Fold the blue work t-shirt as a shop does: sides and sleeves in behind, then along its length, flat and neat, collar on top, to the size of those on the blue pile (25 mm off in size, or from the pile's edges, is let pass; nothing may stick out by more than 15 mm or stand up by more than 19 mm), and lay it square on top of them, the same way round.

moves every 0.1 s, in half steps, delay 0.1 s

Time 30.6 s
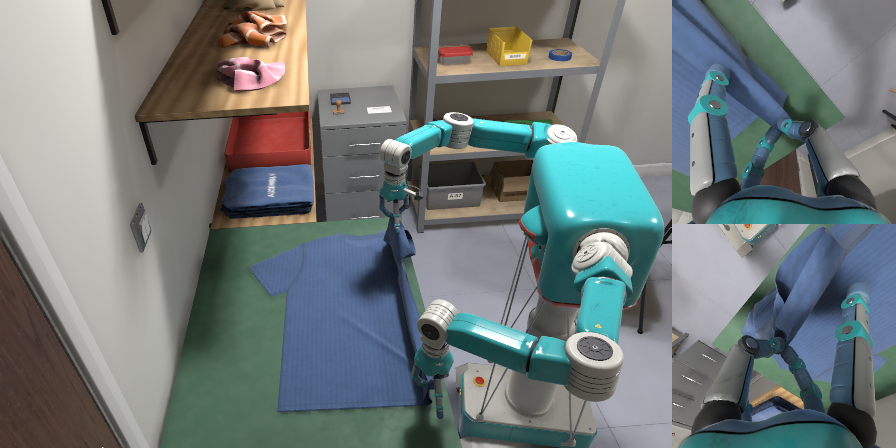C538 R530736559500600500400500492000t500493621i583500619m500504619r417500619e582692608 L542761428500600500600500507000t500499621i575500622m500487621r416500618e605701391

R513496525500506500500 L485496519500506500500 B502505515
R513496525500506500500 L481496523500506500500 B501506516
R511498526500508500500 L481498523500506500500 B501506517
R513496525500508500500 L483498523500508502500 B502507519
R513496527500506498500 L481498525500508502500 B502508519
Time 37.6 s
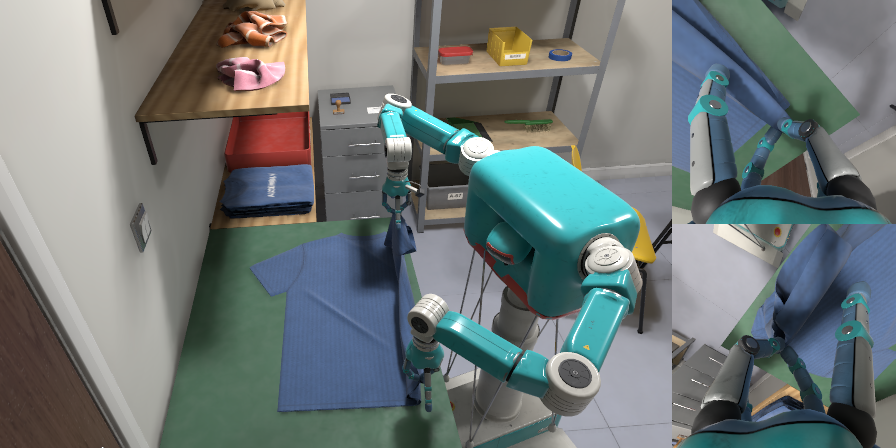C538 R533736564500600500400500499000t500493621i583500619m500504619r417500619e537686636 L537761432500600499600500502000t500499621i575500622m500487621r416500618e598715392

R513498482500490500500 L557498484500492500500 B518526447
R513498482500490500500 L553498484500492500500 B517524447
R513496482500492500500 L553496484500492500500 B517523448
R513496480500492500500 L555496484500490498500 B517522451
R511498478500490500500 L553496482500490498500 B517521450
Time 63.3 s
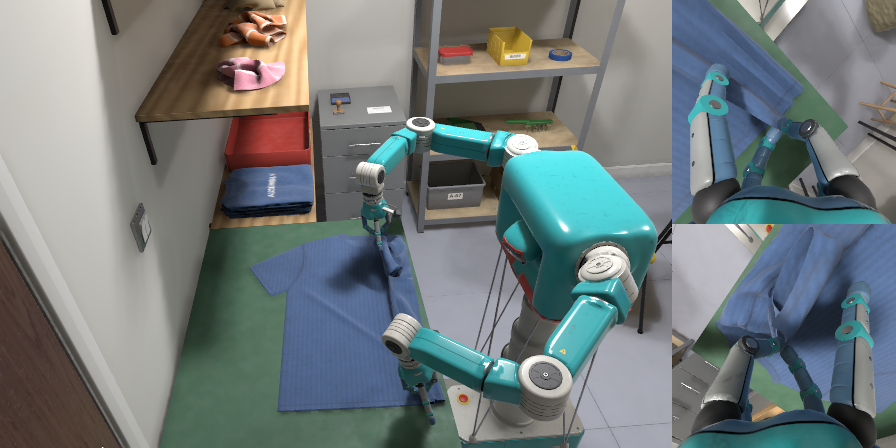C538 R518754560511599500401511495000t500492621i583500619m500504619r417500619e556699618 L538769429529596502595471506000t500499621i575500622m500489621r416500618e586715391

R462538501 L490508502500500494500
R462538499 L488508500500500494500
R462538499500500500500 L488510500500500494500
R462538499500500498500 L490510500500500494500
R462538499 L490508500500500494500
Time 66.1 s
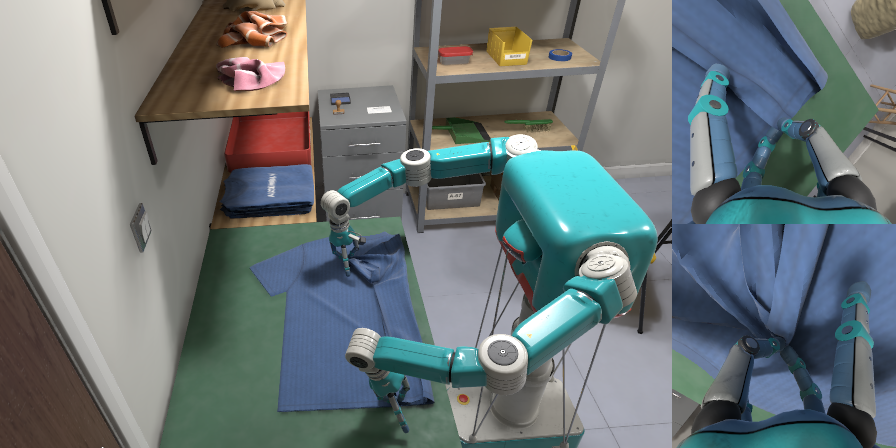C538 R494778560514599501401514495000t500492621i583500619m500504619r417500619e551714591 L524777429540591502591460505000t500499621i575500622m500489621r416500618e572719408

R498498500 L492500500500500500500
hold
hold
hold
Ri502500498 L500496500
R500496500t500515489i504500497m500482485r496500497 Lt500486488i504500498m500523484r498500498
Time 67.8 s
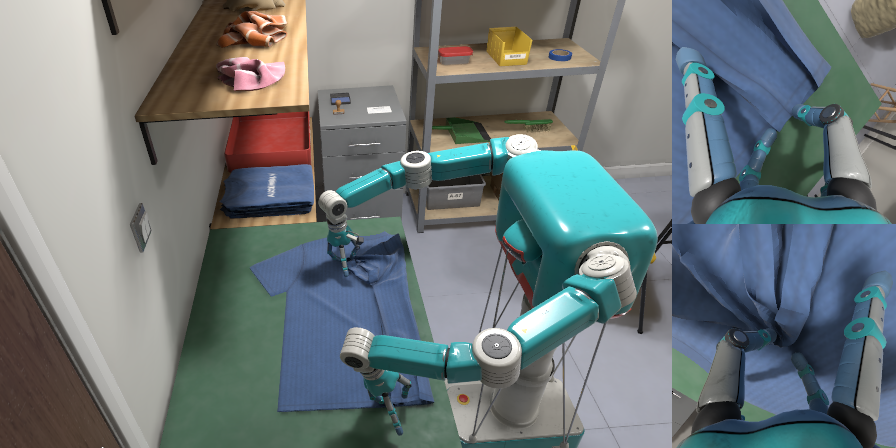C538 R493778560515599501401515495028t500480623i593500612m500521623r404500608e551714588 L521776429541591502591459505028t500521623i592500612m500479623r405500609e570719411

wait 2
R500484500500500504500 L500486500500500504500
R500472500500500506500 L498474498500500510500
R500460500498500510500 L496464498499500516500
R502452498498498510500 L494460498499498520500
R504444500500498510500e499464534 L490454500497494522500
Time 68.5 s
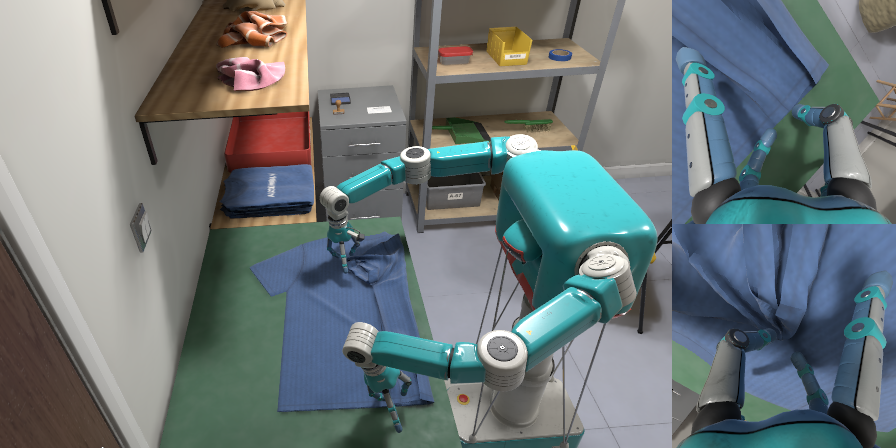C538 R492773560510599500401510495027t500480623i593500612m500521623r404500608e550711593 L520772429534594502594466505028t500521623i592500612m500479623r405500609e572716408

R506440500500500508500 L488454500497490524500
R510438500498500506500 L486454499497486524500
R512440498498500506500 L484454499497486522500
R514444499500500506500 L484460501497488522500
R516452501 L486466501497488520500
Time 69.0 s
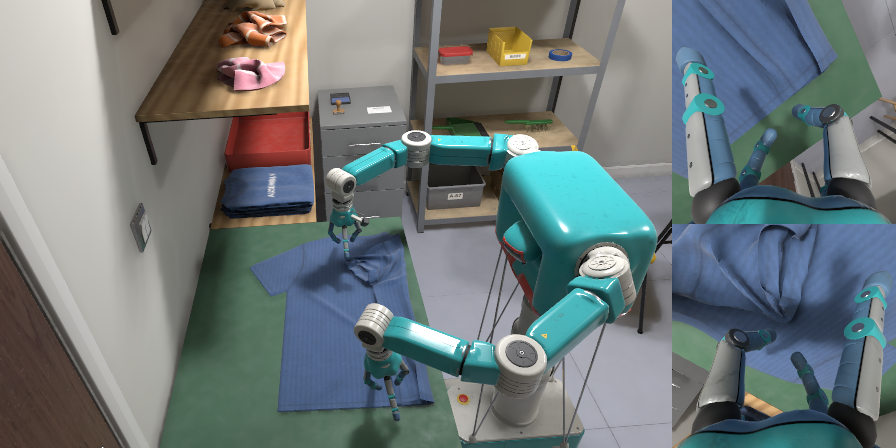C538 R494757560502600499400502494027t500480623i593500612m500521623r404500608e551702601 L516760429513599502598487515028t500521623i592500612m500479623r405500609e576710400

R514460501500500502500 L488474500497490514500
R512468500500500504500 L490480500498492510500
R508482500 L494488502500496506500
hold
hold
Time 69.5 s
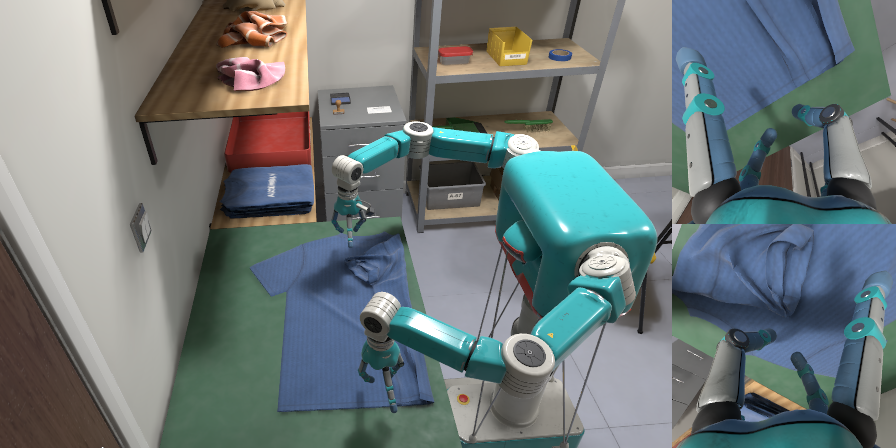C538 R497748560499600500400499494027t500480623i593500612m500521623r404500608e552697606 L512755429500600500597499523028t500521623i592500612m500479623r405500609e578708398

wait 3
L504498500
hold
hold
L502498500
hold
hold
R510498490t500492500m500508500
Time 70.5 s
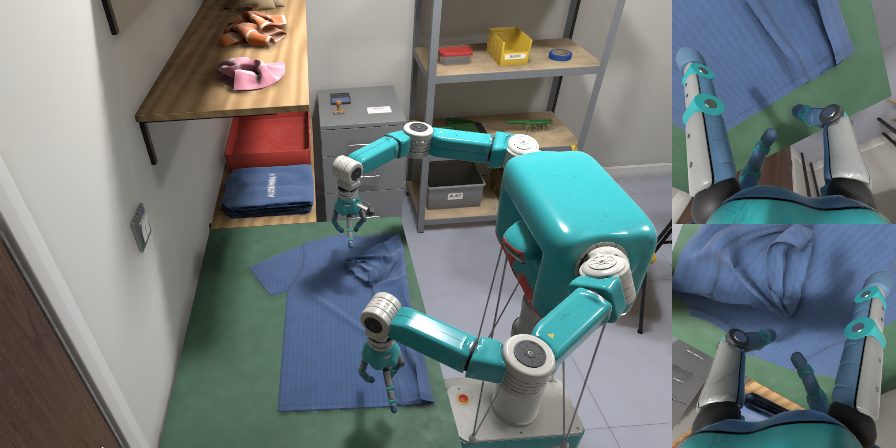C538 R497749559499600500400499494027t500480623i593500612m500521623r404500608e552697606 L512755429500600501597499523028t500521623i592500612m500479623r405500609e578708398

R519502479t500488500m500512500
R525508471
R529512465
R533518461500502498500
R534522459e497506486
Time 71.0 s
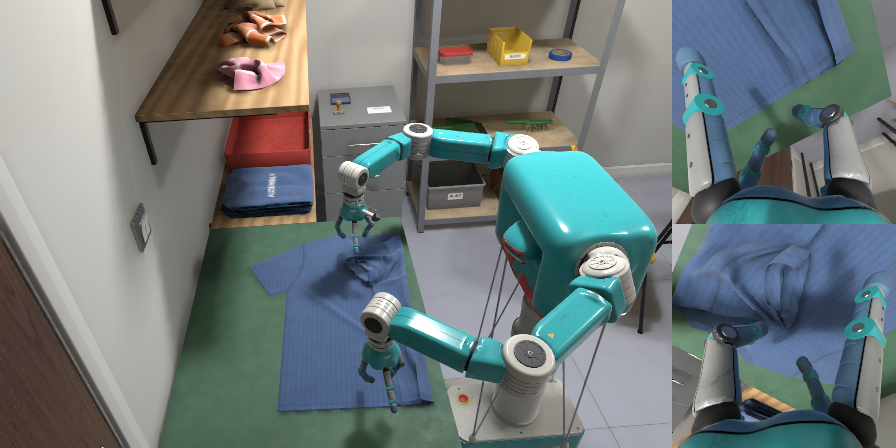C538 R501751553499600500400499494050t500468623i593500612m500531623r404500608e552698605 L512755429500600501597499523028t500521623i592500612m500479623r405500609e578708398

R533526461
R531528463
R529534469
R525534471
R523538473
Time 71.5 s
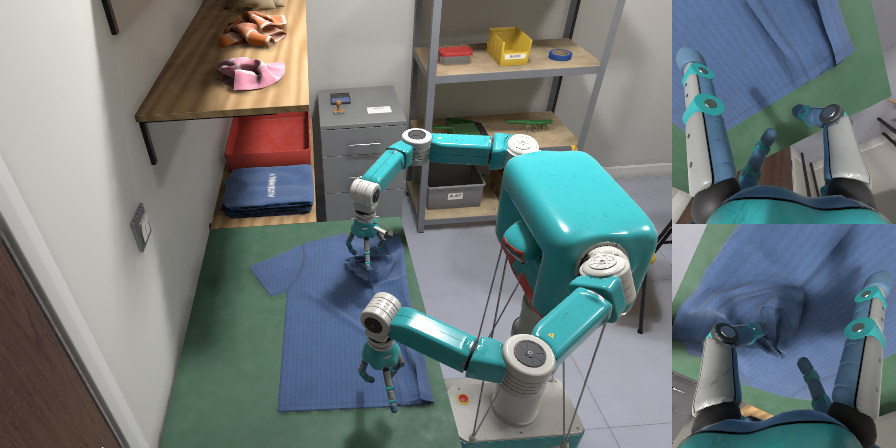C538 R509759543500600500400500495051t500468623i593500612m500532623r404500608e551702601 L512755429500600501597499523028t500521623i592500612m500479623r405500609e578708398

R521544475
R517544485
R512542492
R506532498
R504524498
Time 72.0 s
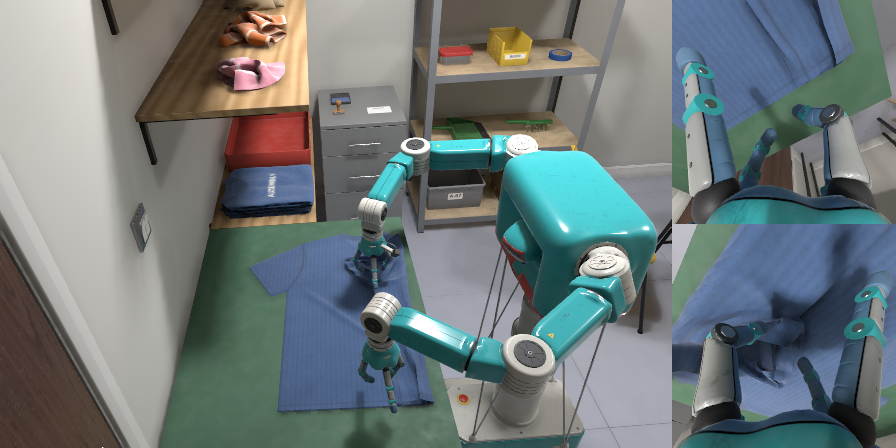C538 R514771538500600500400500495051t500468623i593500612m500532623r404500608e551709599 L512755429500600501597499523028t500521623i592500612m500479623r405500609e578708398

R502512500
hold
hold
hold
R502498500t500505500m500494500
hold
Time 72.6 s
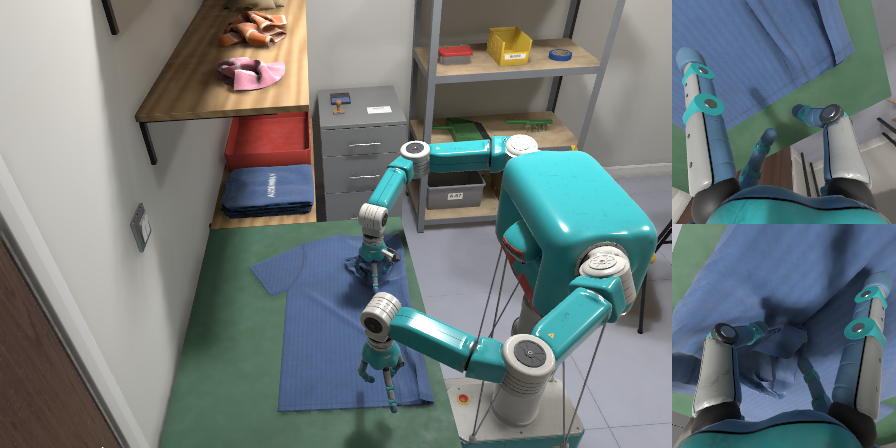C538 R514775538500600500400500495051t500468623i593500612m500532623r404500608e551711599 L512755429500600501597499523028t500521623i592500612m500479623r405500609e578708398

R502500500t500505500m500494500
Rt500505500m500494500
R502500500t500505500m500494500
Rt500505500m500494500
Rt500505500m500494500
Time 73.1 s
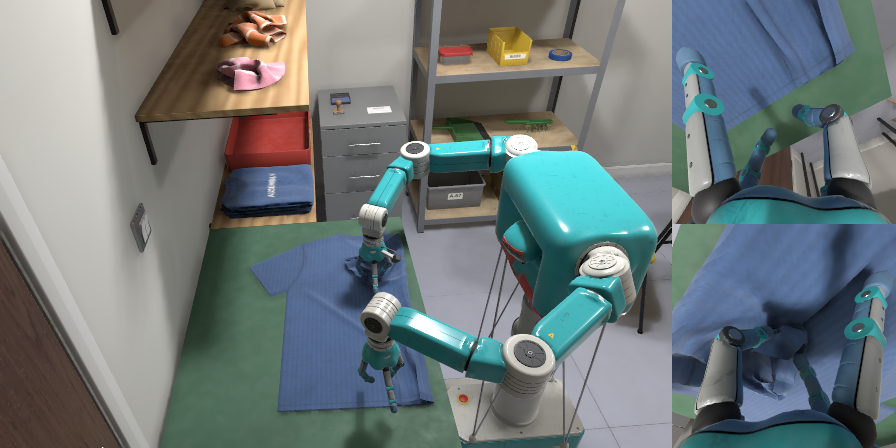C538 R514775538500600500400500495035t500476623i593500612m500524624r404500608e551711598 L512755429500600501597499523028t500521623i592500612m500479623r405500609e578708398

Rt500505500m500494500
Rt500505500m500494500
Rt500505500m500494500
Rt500505500m500494499
Rt500505500m500494499
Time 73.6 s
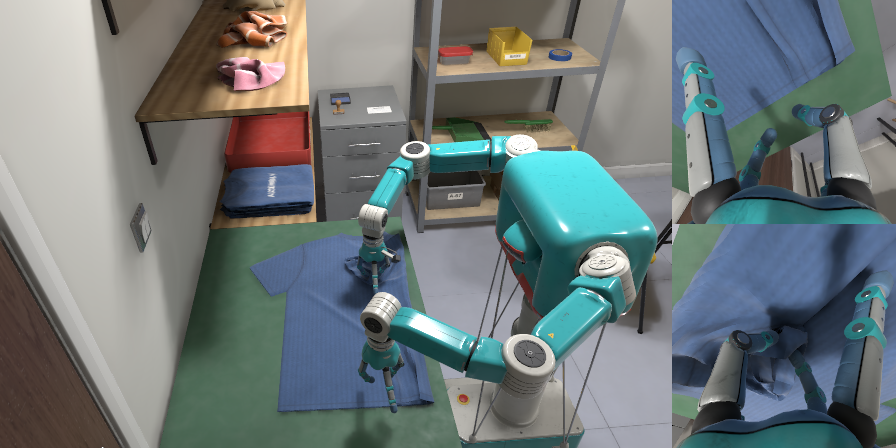C538 R514776538500600500400500495019t500483623i593500611m500516624r404500608e551711598 L512755429500600501597499523028t500521623i592500612m500479623r405500609e578708398

Rt500505500m500494500
Rt500505500m500495500
Rt500505500m500495500
Rt500505500m500494500
Rt500505500m500494500
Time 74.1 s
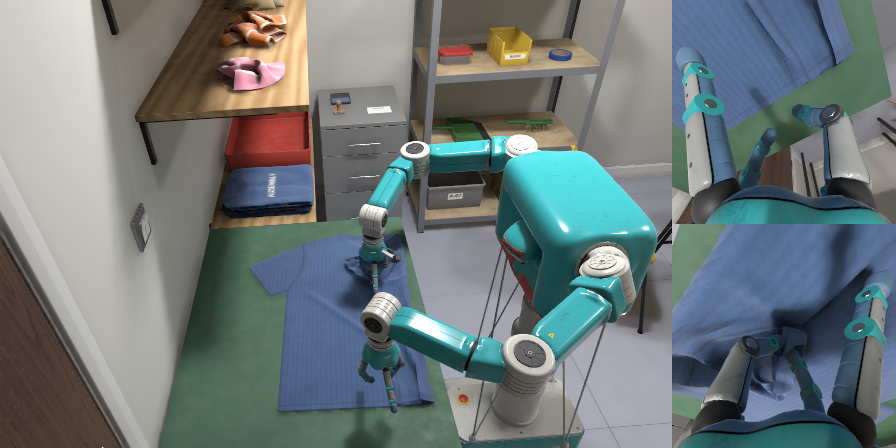C538 R514776538500600500400500495004t500491623i593500611m500508624r404500608e551711598 L512755429500600501597499523028t500521623i592500612m500479623r405500609e578708398

Rt500505500m500493502
Rt500507499m500492500
Rt500508498
Rt500508495m500485493
Rt500519488i501500499m500469482r502500502
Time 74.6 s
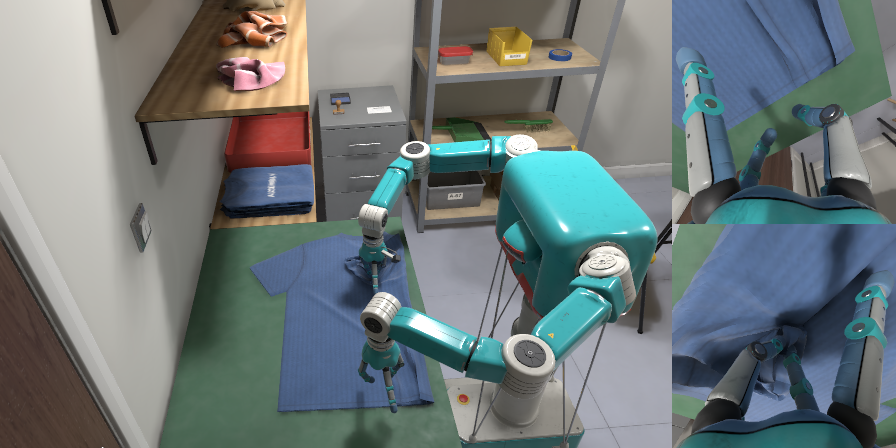C538 R514776538500600500400500495000t500493626i593500611m500506628r404500608e551711598 L512755429500600501597499523028t500521623i592500612m500479623r405500609e578708398

Rt500527479i498500502m500457467r504500504
Rt500530477i496500503m500455462r505500504
Ri495500504r505500504
Ri495500503r505500504
R502498500i495500503r505500504
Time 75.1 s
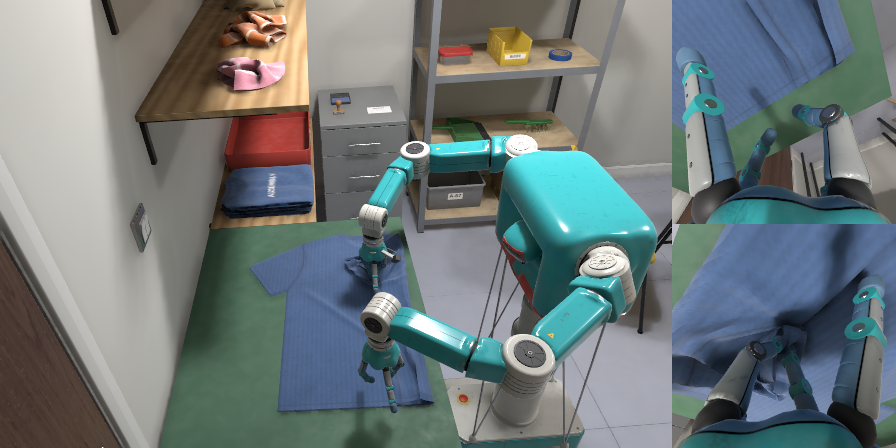C538 R514776538500600500400500495000t500493625i589500615m500505627r409500613e551711598 L512755429500600501597499523028t500521623i592500612m500479623r405500609e578708398

Ri496500503r506500504
Ri494500503r506500504
R502498500i495500503r506500504
Ri498500501r506500503
Ri497500501r504500502
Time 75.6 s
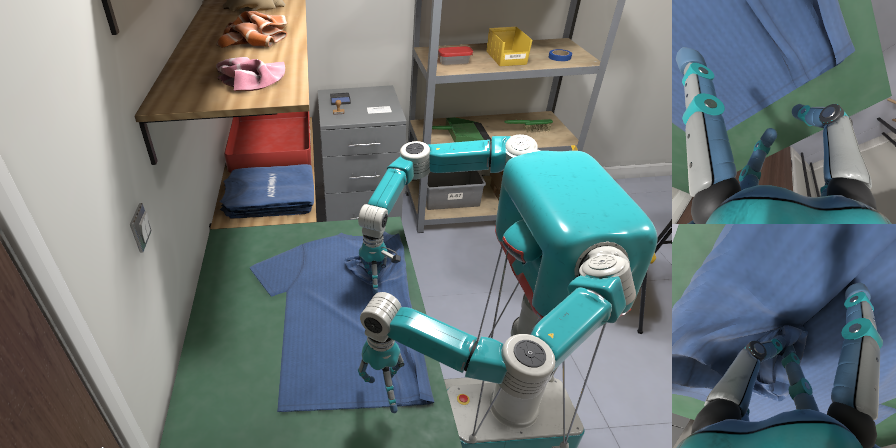C538 R514776538500600500400500495000t500494625i581500620m500504627r417500618e551711599 L512755429500600501597499523028t500521623i592500612m500479623r405500609e578708398

hold
Ri497500501r503500502
Ri497500502r504500502
Rr503500501
Rr501500500
Ri499500500r501500500
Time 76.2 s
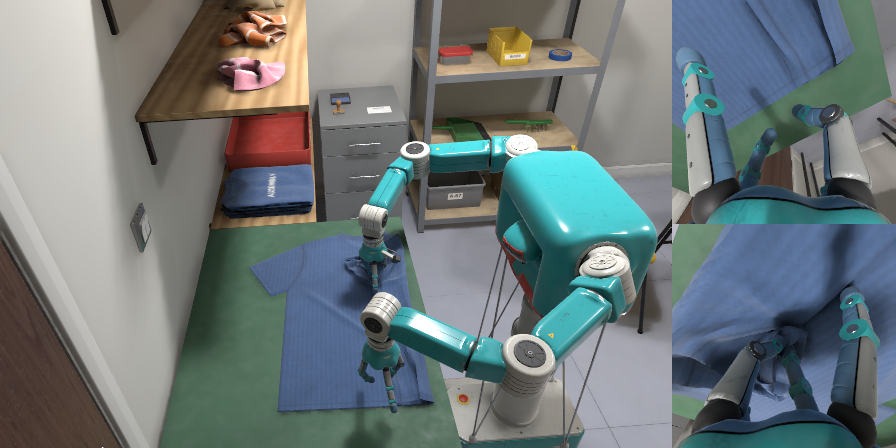C538 R514776538500600500400500495000t500494625i576500622m500504627r424500622e551711598 L512755429500600501597499523028t500521623i592500612m500479623r405500609e578708398

Ri501500499
Ri501500499
Ri499500500
hold
R498496494500500498500
R494494488500500496500
R489492484500500494500
R487492479500500494500
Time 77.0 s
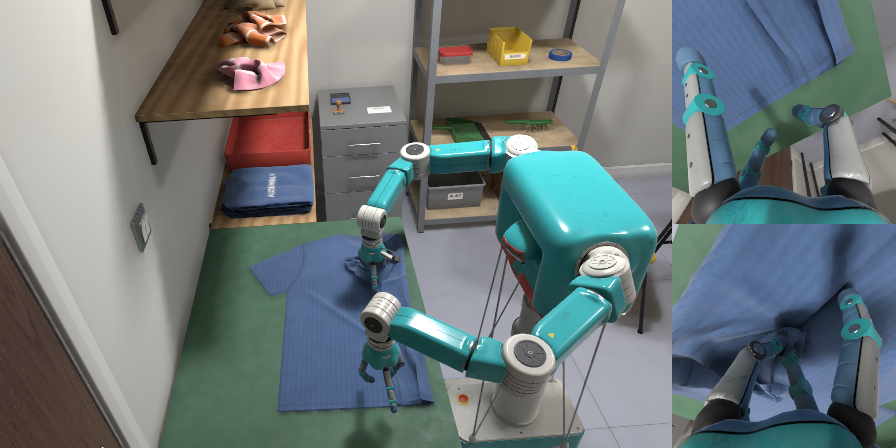C538 R514776536502600500400502495000t500494625i575500622m500504627r425500622e551712596 L512755429500600501597499523028t500521623i592500612m500479623r405500609e578708398

R485494479502500492500
R483496479502500492500
R481502479500500492500
R479506483500500492500
R479508485500500494500
